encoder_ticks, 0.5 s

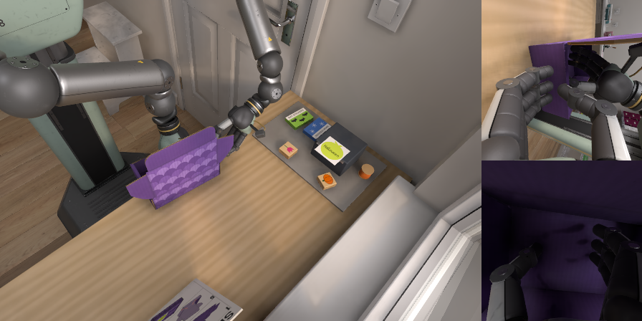R joints 83 -20 -118 78 -71 -21 -83, 452 142 806, 35 -6 -93, 6 -99 8, 71, tips 0 -38 147, 23 51 148, 0 51 148, -23 50 148. L joints 67 63 -108 82 -25 56 -163, 466 253 847, -5 -90 -43, -22 -41 88, 5, tips 0 3 138, 23 -20 147, 0 -20 146, -23 -20 146. Torso joints 765. Base. Camera 904 -109 1608, -38 41 -83, 69 72 5
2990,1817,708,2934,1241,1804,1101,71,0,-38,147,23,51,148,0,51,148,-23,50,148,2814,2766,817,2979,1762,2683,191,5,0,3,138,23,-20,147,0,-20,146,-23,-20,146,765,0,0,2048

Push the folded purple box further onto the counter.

2985,1828,699,2900,1271,1806,1035,96,0,-62,143,23,55,146,0,55,146,-23,55,147,2948,2832,807,3054,1524,2539,395,28,0,24,144,23,-23,146,0,-22,146,-23,-22,146,765,0,0,2048
